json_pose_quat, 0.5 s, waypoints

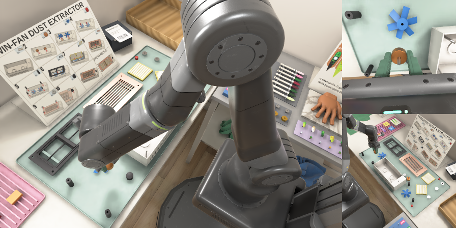R 446 192 99, 0 1 -100, 0 -100 -1, 30. Base. Camera 205 380 790, 21 -54 -82, -85 -51 12
{"arm": {"position": [0.446, 0.192, 0.099], "rotation": [0.003, -1.000, 0.000, 0.000], "gripper": 0.030}, "base": [0.000, 0.000, 0.000]}

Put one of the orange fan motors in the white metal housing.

{"arm": {"position": [0.430, 0.089, 0.128], "rotation": [0.000, -1.000, 0.000, 0.001], "gripper": 0.016}}
